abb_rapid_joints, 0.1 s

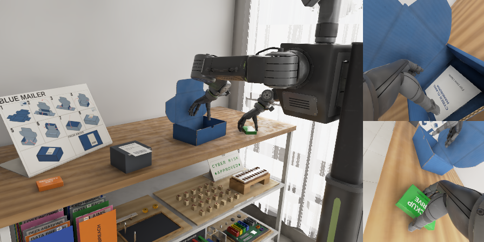R joints 55 58 -79 85 99 -39 -43, 527 -271 13, 0 0 -100, 57 82 0, 77, tips 13 -5 105, 18 84 106, 3 84 105, -11 84 102, -23 80 90. L joints 87 6 -108 72 52 -72 84, 618 -2 107, 0 15 -99, -99 -13 -2, 81, tips 12 11 103, 17 -88 105, 3 -90 105, -10 -91 102, -24 -89 85. Torso joints 739. Base. Camera -423 985 487, 74 -61 -27, -63 -77 2
T_ROB_R: MoveAbsJ [55.4,58.4,-78.9,84.9,99.0,-39.2,-43.2], vmax, fine, tool0;
T_ROB_R: g_MoveTo 76.6;
T_ROB_R: Set_thumb [12.7,-5.3,104.8];
T_ROB_R: Set_index [17.6,84.0,105.7];
T_ROB_R: Set_middle [3.1,83.9,105.2];
T_ROB_R: Set_ring [-10.5,84.0,102.0];
T_ROB_R: Set_little [-22.8,80.1,89.7];
T_ROB_L: MoveAbsJ [87.0,5.9,-108.2,71.9,51.7,-71.9,84.3], vmax, fine, tool0;
T_ROB_L: g_MoveTo 80.6;
T_ROB_L: Set_thumb [12.5,11.4,102.9];
T_ROB_L: Set_index [17.2,-88.0,104.6];
T_ROB_L: Set_middle [3.3,-90.4,104.8];
T_ROB_L: Set_ring [-10.4,-91.3,101.6];
T_ROB_L: Set_little [-23.8,-88.7,85.2];
Set_torso [739.5];
Set_base [0.0,0.0,0.0];

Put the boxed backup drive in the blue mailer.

T_ROB_R: g_MoveTo 56.2;
T_ROB_R: Set_thumb [12.7,5.7,104.8];
T_ROB_R: Set_index [17.6,73.0,105.7];
T_ROB_R: Set_middle [3.1,71.9,105.2];
T_ROB_R: Set_ring [-10.5,72.0,102.0];
T_ROB_R: Set_little [-22.7,71.8,91.4];
T_ROB_L: Set_thumb [12.5,11.6,103.3];
T_ROB_L: Set_index [17.2,-89.7,104.4];
T_ROB_L: Set_middle [3.3,-90.9,105.1];
T_ROB_L: Set_ring [-10.4,-90.5,101.9];
T_ROB_L: Set_little [-23.0,-89.1,85.0];
